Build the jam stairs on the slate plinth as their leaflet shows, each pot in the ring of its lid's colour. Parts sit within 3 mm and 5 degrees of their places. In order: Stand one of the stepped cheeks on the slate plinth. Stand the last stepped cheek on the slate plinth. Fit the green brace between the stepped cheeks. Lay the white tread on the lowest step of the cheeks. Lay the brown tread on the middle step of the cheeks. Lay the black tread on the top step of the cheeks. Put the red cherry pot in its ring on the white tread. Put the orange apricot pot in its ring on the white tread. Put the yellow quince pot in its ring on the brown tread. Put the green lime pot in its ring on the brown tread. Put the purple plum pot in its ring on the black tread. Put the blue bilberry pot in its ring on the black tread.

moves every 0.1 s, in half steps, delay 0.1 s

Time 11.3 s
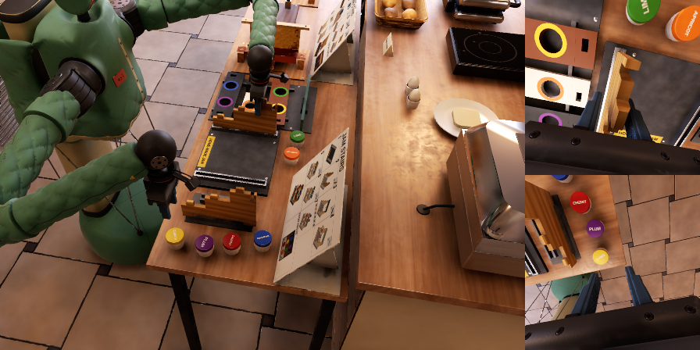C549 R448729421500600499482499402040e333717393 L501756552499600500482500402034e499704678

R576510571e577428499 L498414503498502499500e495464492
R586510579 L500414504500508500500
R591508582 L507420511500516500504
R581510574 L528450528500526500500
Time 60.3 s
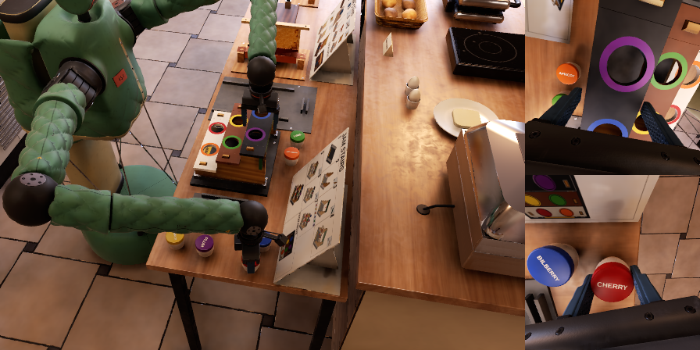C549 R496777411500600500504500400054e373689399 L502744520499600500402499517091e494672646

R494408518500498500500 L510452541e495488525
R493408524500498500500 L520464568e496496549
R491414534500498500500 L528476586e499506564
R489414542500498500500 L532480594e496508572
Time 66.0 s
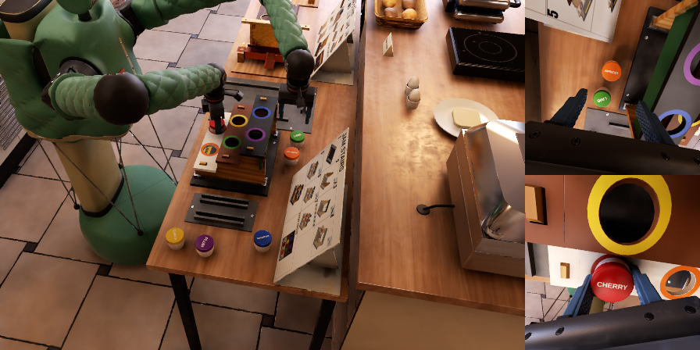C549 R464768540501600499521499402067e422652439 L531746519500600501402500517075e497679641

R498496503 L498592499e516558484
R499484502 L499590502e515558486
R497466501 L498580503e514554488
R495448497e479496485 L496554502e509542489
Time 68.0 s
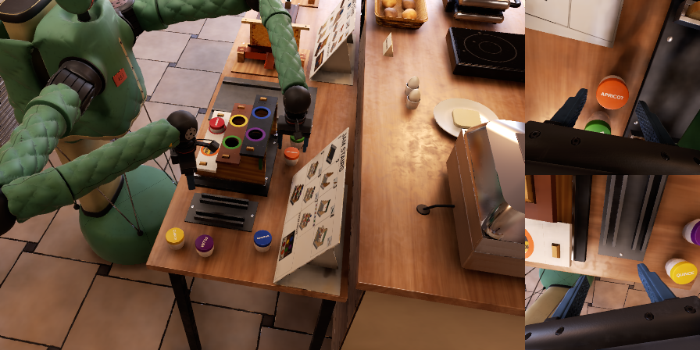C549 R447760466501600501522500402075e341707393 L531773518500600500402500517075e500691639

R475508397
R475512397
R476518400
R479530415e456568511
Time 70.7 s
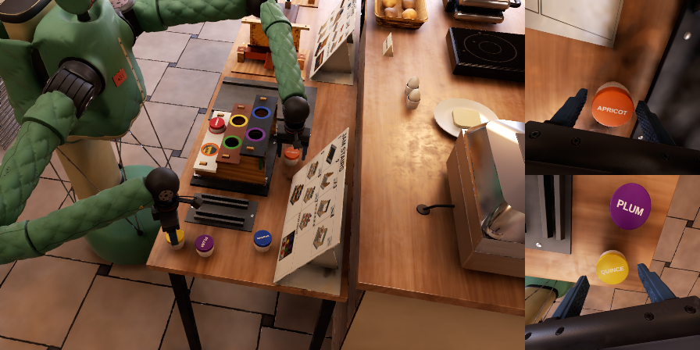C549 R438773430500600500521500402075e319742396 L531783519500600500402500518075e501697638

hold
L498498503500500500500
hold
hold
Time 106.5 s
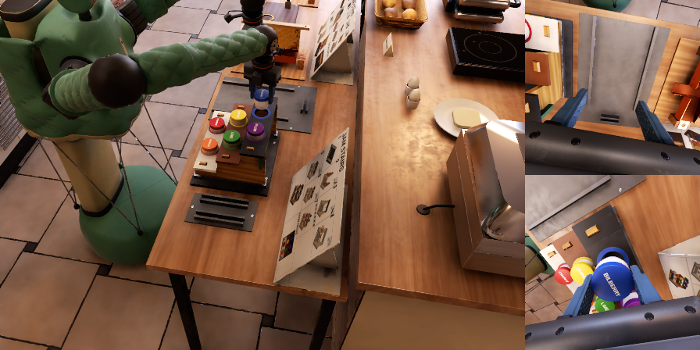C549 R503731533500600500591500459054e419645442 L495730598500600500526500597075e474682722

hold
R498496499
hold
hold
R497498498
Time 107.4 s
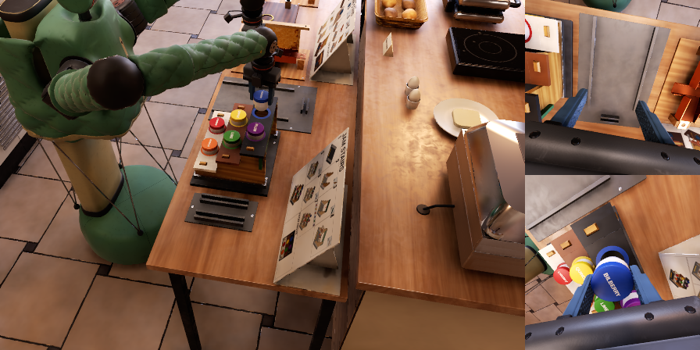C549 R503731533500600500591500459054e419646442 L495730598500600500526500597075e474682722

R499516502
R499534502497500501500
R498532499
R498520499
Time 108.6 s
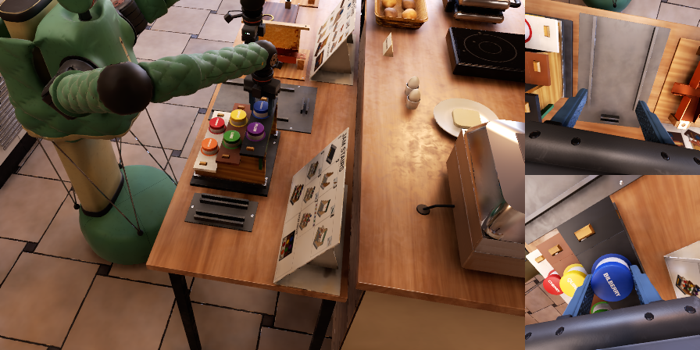C549 R503743533500600499591500459067e423649442 L495730598500600500526500597075e474682722

hold
R498496499
R498486499
R497474498
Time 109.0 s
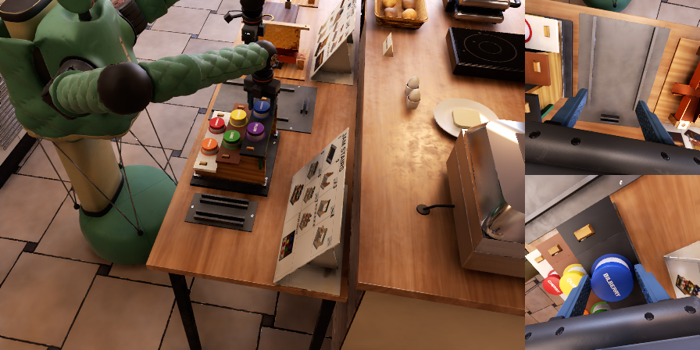C549 R503741533500600499591500459067e423649442 L495730598500600500526500597075e474682722

R495456497
R491442492500500500513
R479432476
R467432457
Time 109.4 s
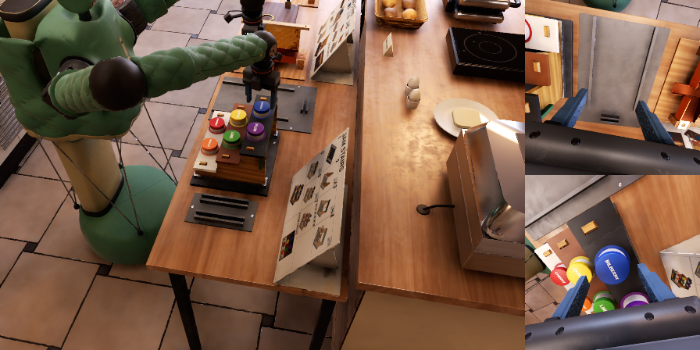C549 R500729529500600499591500459080e417645440 L495730598500600500526500597075e474682722

R458438445
R453442439e444510453
R453444439
R454442437
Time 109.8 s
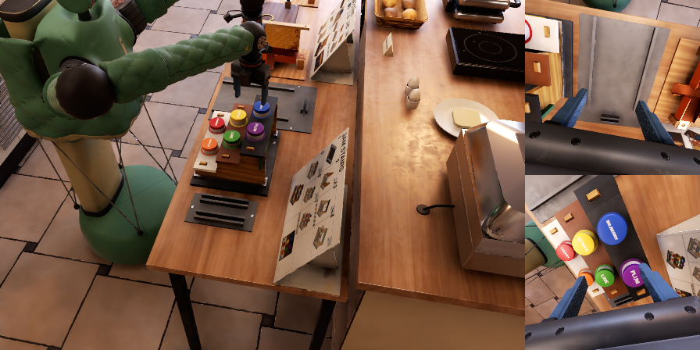C549 R492718518500600499591500459080e402645430 L495730598500600500526500597075e474682722

R456448446500500500500
R461454451
R474466466
R483478481
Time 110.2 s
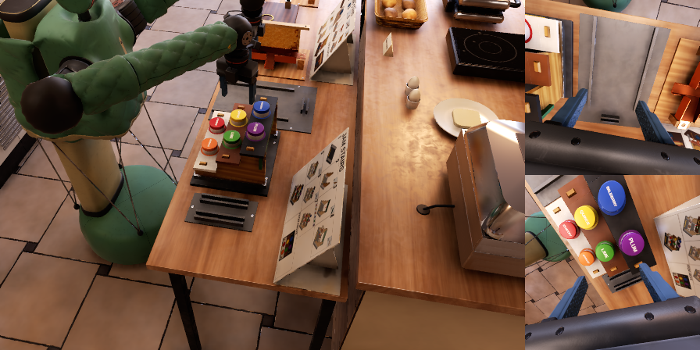C549 R484708507501600500591499459080e389647423 L494730598500600500525500597075e474682722

R492490493
hold
hold
hold
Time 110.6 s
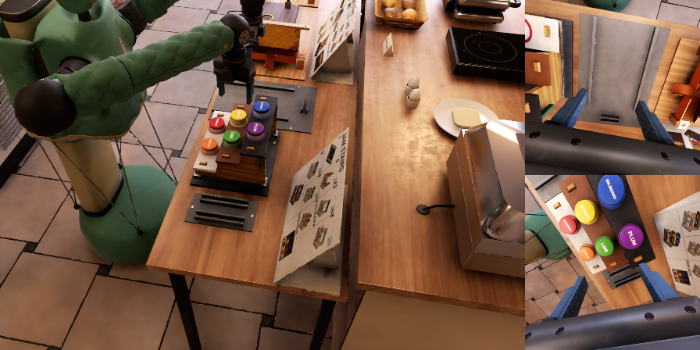C549 R483707506500600499591500459080e388647422 L495730598500600500526500597075e474682722

hold
hold
R496496502
hold
R498496503
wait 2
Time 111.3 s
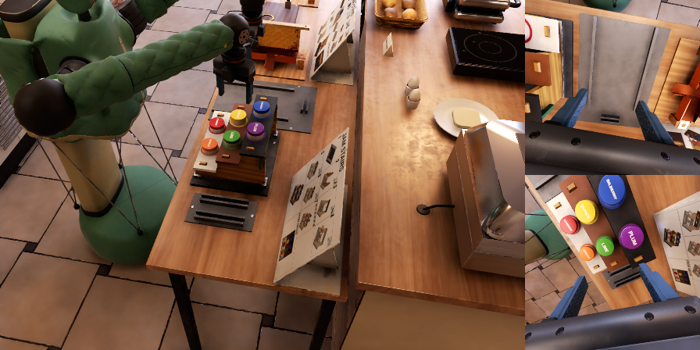C549 R483707506500600499591500459080e388647423 L495730598500600500526500597075e474682722

hold
hold
hold
hold
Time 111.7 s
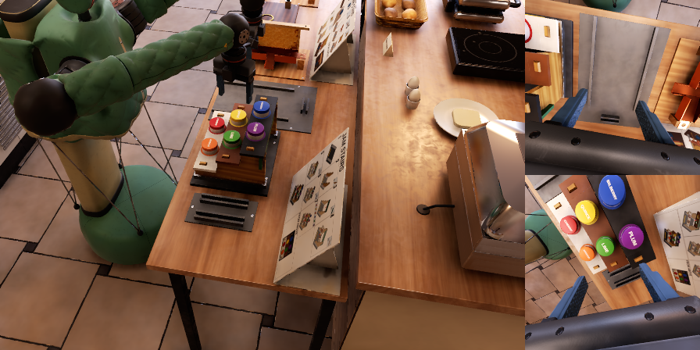C549 R483707506500600499591500459080e388647423 L495730598500600500526500597075e474682722

hold
hold
hold
hold
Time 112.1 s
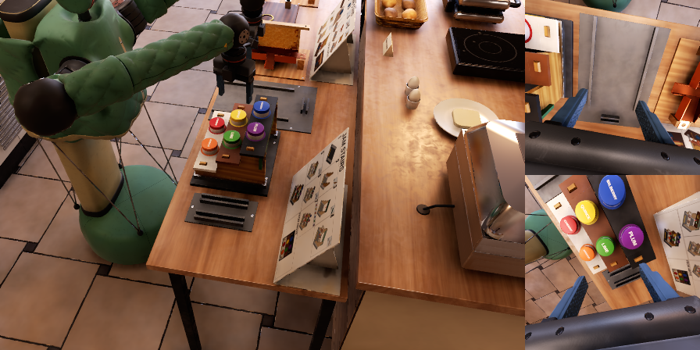C549 R483707506500600499591500459080e388647423 L495730598500600500526500597075e474682722

done
